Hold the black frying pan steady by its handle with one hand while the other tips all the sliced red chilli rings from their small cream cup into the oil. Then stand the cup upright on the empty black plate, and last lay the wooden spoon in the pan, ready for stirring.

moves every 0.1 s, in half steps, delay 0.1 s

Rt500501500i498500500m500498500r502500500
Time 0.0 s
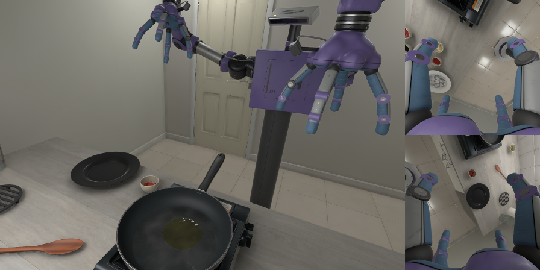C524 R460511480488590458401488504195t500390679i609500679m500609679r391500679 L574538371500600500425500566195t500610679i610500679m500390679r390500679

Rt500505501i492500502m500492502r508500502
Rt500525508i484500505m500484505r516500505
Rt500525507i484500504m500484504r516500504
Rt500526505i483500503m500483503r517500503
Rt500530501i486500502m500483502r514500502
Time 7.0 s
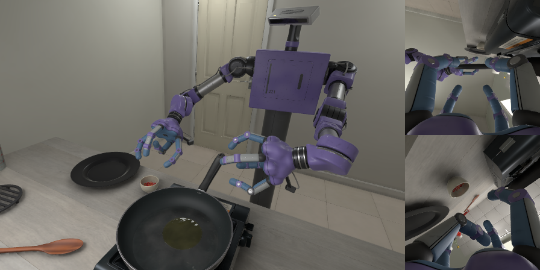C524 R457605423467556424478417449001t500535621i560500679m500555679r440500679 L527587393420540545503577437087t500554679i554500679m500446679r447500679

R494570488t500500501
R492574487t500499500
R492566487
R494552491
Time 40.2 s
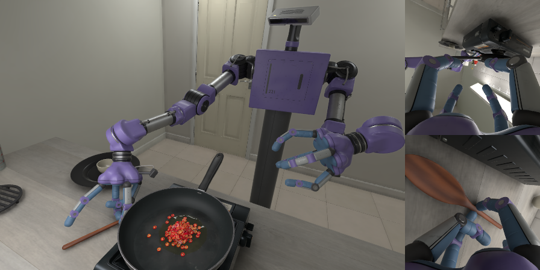C524 R439633378504586449419473448085t500534622i525500675m500639661r501501668 L562581383408540503532577445084t500552679i552500679m500449679r449500678

R499506502
R499504502
R500502503
R500498503
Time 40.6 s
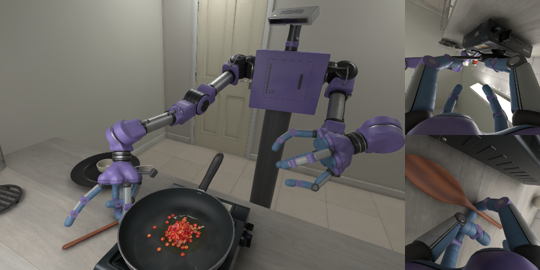C524 R439633378504586449419473448085t500535622i524500675m500639661r500501668 L562581383408540503532577445084t500552679i552500679m500449679r449500678

R499492502
R499480502
R499460502500502500500i493499496r503500498
R500442500500504500500t500500499i494500497r503500498
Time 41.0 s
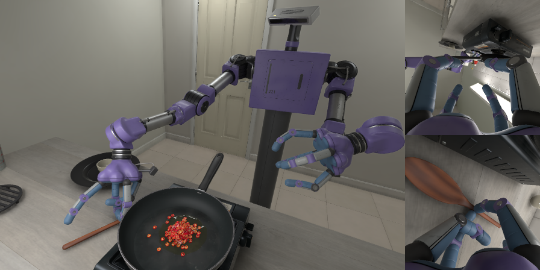C524 R438627379503586449419473449085t500534622i518499671m500639661r498500670 L562581383408540503532577445084t500552679i552500679m500449679r449500678

R500418500499508502500i493500495r505500497
R501400498498510503500i492500495r506500497
R501388498498512503500i493500496
R502384497498514503500t500500501
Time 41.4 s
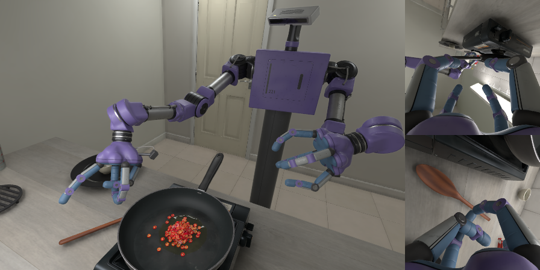C524 R438609378498585448416470454085t500534621i515499670m500639661r500500670 L562581383408540503532577445084t500552679i552500679m500449679r449500678

R502424497499510502500
R501472498
hold
R500502500500500500500
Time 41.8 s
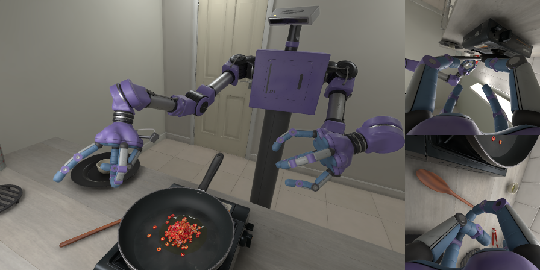C524 R438600378495585448414470458085t500535622i515499670m500639661r499500670 L562581383408540503532577445084t500552679i552500679m500449679r449500678

hold
hold
R500500500i493501500r506500497
Rt500500499i513501506r507500494
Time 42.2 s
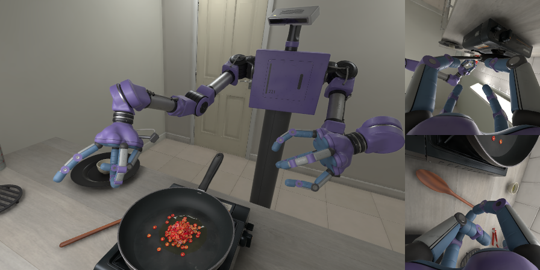C524 R439599378495585448414469459085t500534622i515499671m500639661r499500670 L562581383408540503532577445084t500552679i552500679m500449679r449500678

Ri512501504r507500494
Ri510500502r506500495
Ri511500503
Ri512500503
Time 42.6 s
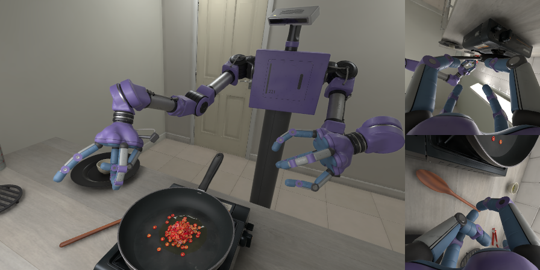C524 R439599378495585448414469459085t500535621i528500676m500639661r506500664 L562581383408540503532577445084t500552679i552500679m500449679r449500678

Ri512500503
Rt500500501i510500502
hold
hold
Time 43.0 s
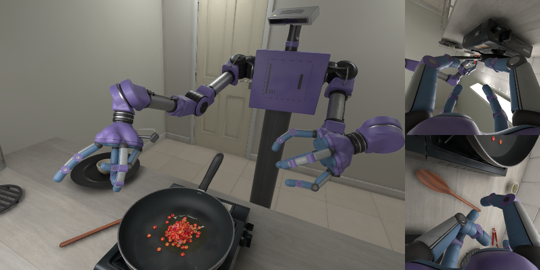C524 R439599378495585448414469459085t500535622i541500679m500639661r507500664 L562581383408540503532577445084t500552679i552500679m500449679r449500678

R499514502
R498530503501498498500
R497550505502496497500
R495562507502496497500
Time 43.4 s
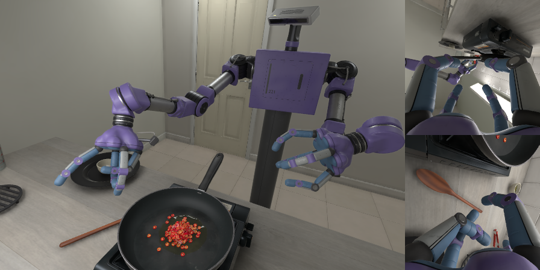C524 R438607379497586448415471457084t500535622i542500679m500639661r507500664 L562581383408540503532577445084t500552679i552500679m500449679r449500678

R494580508502496497500
R494592508502494497500
R497590508501494496500
R498576506501496496500
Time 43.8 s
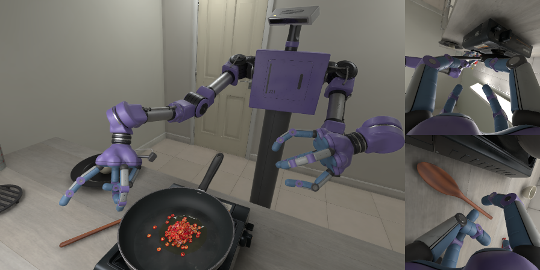C524 R437623380501586450416474453084t500535622i542500679m500639661r507500664 L562581383408540503532577445084t500552679i552500679m500449679r449500678

R498558503
R500542500
R501526498
R501516498
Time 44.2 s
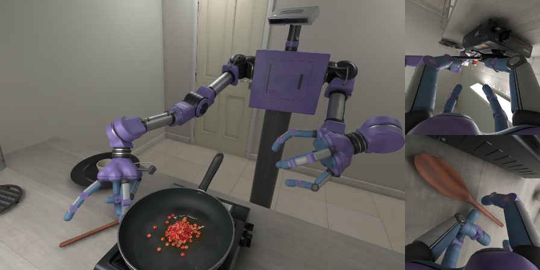C524 R437633381503587450416475453084t500535622i542500679m500639661r507500664 L562581383408540503532577445084t500552679i552500679m500449679r449500678

R500510497
R501506496
R503502495
R506502495
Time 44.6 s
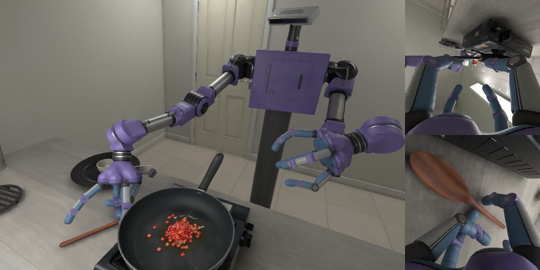C524 R438634380502586450416475453084t500535622i542500679m500639661r507500664 L562581383408540503532577445084t500552679i552500679m500449679r449500678

R503502495
hold
hold
Rr500500501
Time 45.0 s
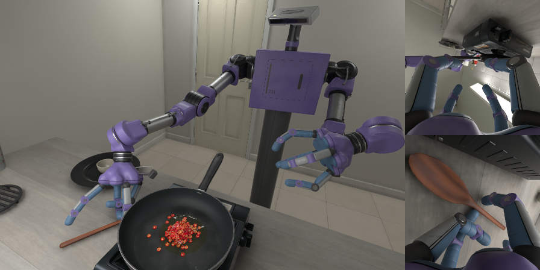C524 R438634379502587450416475453085t500535622i542500679m500639661r507500664 L562581383408540503532577445084t500552679i552500679m500449679r449500678

hold
hold
R500502500
hold
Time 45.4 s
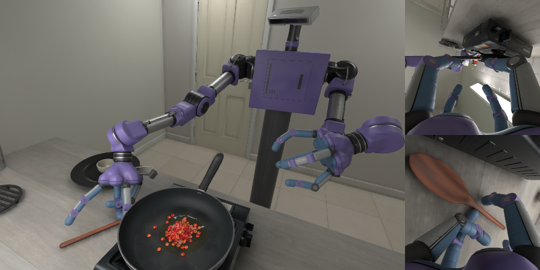C524 R438634379502587450416475453084t500535622i542500679m500639661r507500665 L562581383408540503532577445084t500552679i552500679m500449679r449500678

R500502500r500500499
Rr499500499
hold
Rr497499501
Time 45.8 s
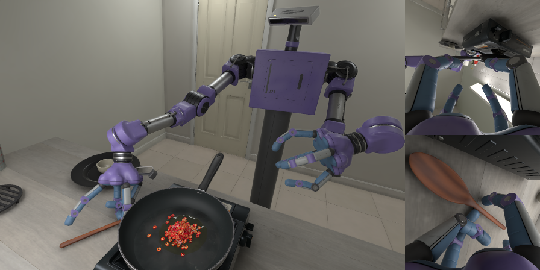C524 R438634379502587450416475453084t500535622i542500679m500639661r508500663 L562581383408540503532577445084t500552679i552500679m500449679r449500678

Ri493500501r496499503
Rr496499504
Ri485500494r497499504
Ri485500494
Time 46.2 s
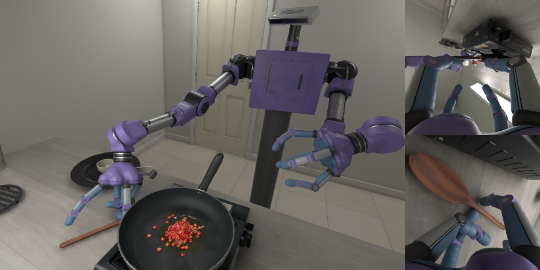C524 R438634379502586450416475453084t500535622i534500678m500639661r506500665 L562581383408540503532577445084t500552679i552500679m500449679r449500678

Ri486500494r499499503
Ri486500493
Ri486500493r501500500
Rr503500497
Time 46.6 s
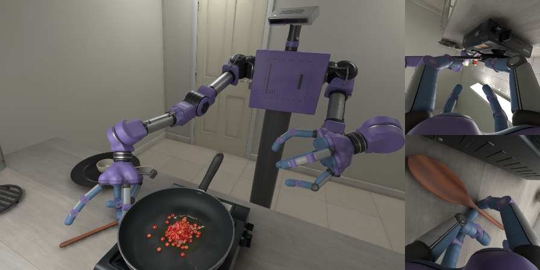C524 R438634379502586450416475453084t500535622i529500676m500639661r505499667 L562581383408540503532577445084t500552679i552500679m500449679r449500678

Rr503501496
Rr504501496
Rr504501495
hold
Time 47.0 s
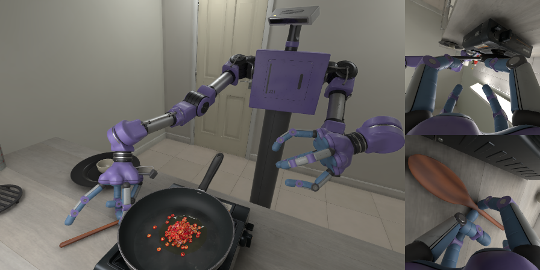C524 R438634379502586450416475453084t500535622i529500676m500639661r505500666 L562581383408540503532577445084t500552679i552500679m500449679r449500678

hold
hold
hold
hold
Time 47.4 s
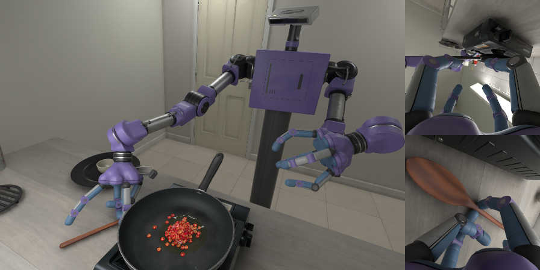C524 R438634379502587450416475453084t500535622i529500676m500639661r505500665 L562581383408540503532577445084t500552679i552500679m500449679r449500678

R499502502
R499500502
R499498502
R500494500
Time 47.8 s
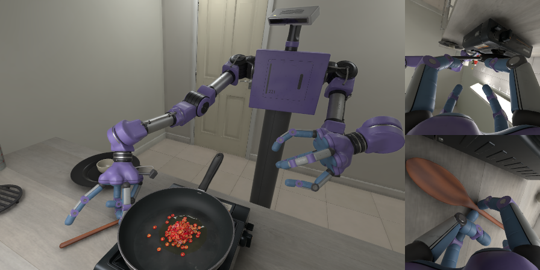C524 R438634379502587450416475453085t500535622i529500676m500639661r505501665 L562581383408540503532577445084t500552679i552500679m500449679r449500678

R500486500
R500476500r503499499
R500462500500502500500r506499498
R500442497499504502500r507498498
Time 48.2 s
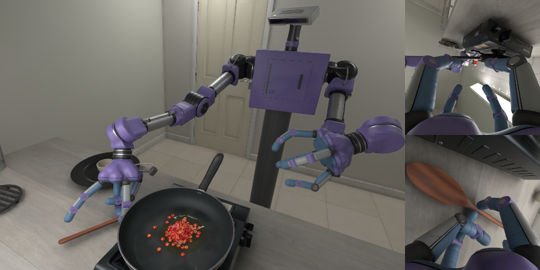C524 R438629379502587450415475453084t500535622i526500675m500639661r502500668 L562581383408540503532577445084t500552679i552500679m500449679r449500678

R501418498499506502500r508498496
R501400498498508503500r511499491
R501388498498512503500r512500490
R504384498498514503500
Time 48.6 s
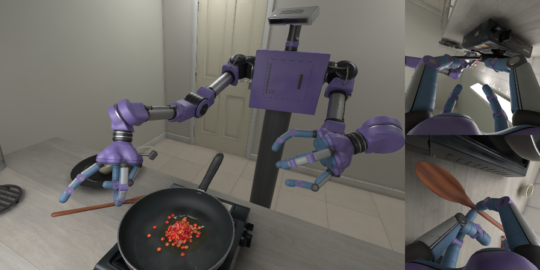C524 R438606379496586448413472460084t500535622i525500674m500639661r503499669 L562581383408540503532577445084t500552679i552500679m500449679r449500678

R511382491497518505500
R524388480497524505500
R546406459495532507500
R565430440494540508500
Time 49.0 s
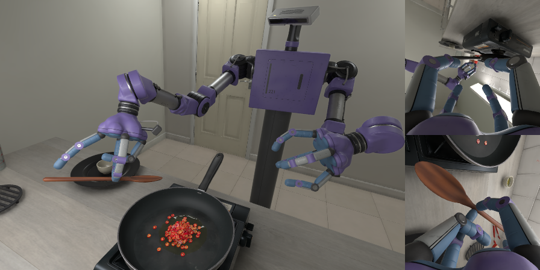C524 R442587375485584448409468476084t500535622i525500674m500639661r503499669 L562581383408540503532577445084t500552679i552500679m500449679r449500678

R581464425491544509500
R588492418491546509500
R591520417493544510500
R588532418492542511500
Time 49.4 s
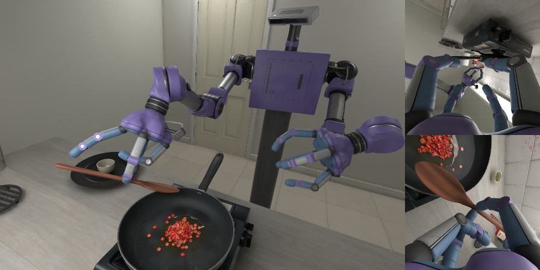C524 R461584358461579453408462511084t500535622i525500674m500639661r503499669 L562581383408540503532577445084t500552679i552500679m500449679r449500678

R574552430492536514500
R558562446496526517500
R535564468498516513500
R518554486500506510500
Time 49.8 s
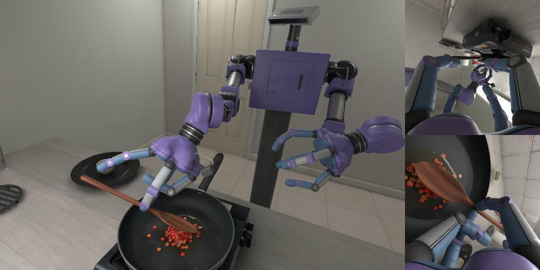C524 R471594349447574458415455527084t500535622i525500674m500639661r503499669 L562581383408540503532577445084t500552679i552500679m500449679r449500678

R505542496500502507500
R501530498
R501514498r503502496
R500508500502498501500r503502496
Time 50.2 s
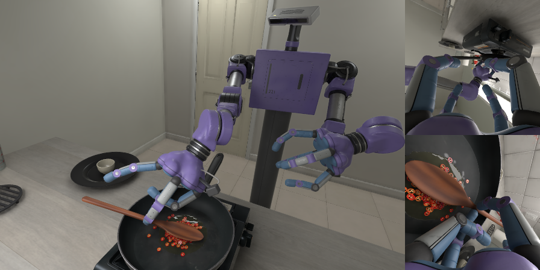C524 R471600348445572458417452528084t500535622i527501675m500639661r504501668 L562581383408540503532577445084t500552679i552500679m500449679r449500678

Rr503501496
Rr506500494
Rr508499492
Rr511498490
